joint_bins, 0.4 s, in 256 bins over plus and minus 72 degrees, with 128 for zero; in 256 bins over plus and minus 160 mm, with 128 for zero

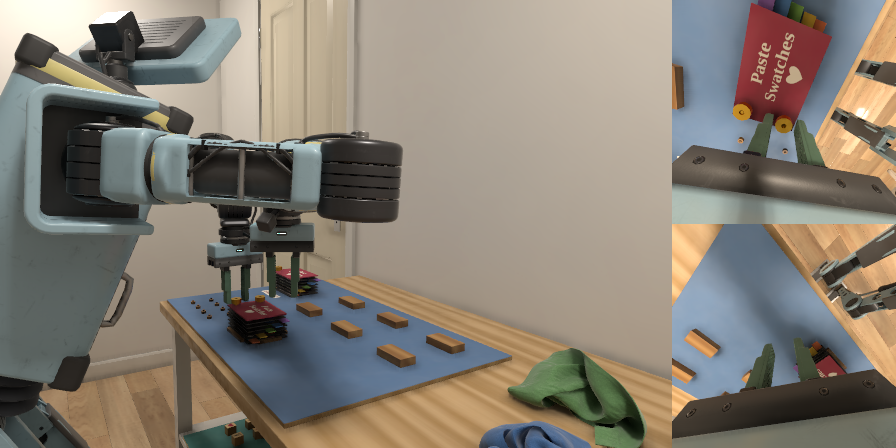R joints 110 50 -88 137 87 -91 28, 340 -181 142, 0 0 -100, -86 51 0, 28. L joints 123 17 -113 124 85 -69 -160, 331 41 80, 0 0 -100, -100 -8 0, 31. Torso joints 429. Base. Camera -22 -947 358, 52 85 -11, 85 -53 1

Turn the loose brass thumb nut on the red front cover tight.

128 128 128 128 128 128 128 65 126 129 129 129 126 126 196 71 127 128 128 128
